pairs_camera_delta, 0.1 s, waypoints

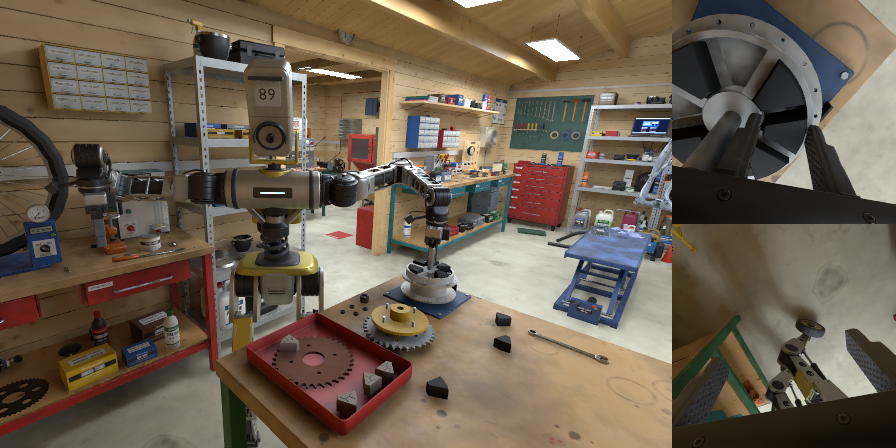R -625 32 929, -3 97 25, -58 -22 79, 110. L 308 118 1124, -3 97 26, 39 -23 89, 42. Base. Camera 500, 3 -97 -26

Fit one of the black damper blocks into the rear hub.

R: position x=+0 y=+0 z=+0 rotation rx=+0.2 ry=+0.2 rz=+0.0 | L: position x=+1 y=-9 z=-2 rotation rx=+0.1 ry=-0.1 rz=-0.1 grip=+1 | base forward=+0 left=+0 turn_left=+0.0
